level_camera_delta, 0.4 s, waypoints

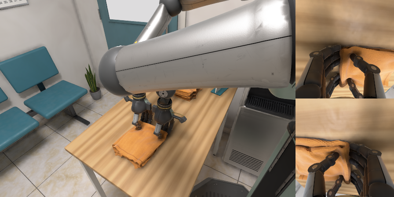R -75 595 577, 0 99 -12, 55 10 83, 24, tips 0 -24 144, 23 21 146, 0 18 147, -23 18 147. L 16 596 518, -9 100 -4, -56 -8 -83, 24, tips 0 23 145, 23 -18 147, 0 -19 147, -23 -20 146. Base. Camera 618, -5 61 79, 100 8 0

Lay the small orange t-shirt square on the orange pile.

R498503496501500499478t500505500i500494500m500492500r500492500 L498502497501500500493t500500500i500508500m500508500r500506500 B500500500
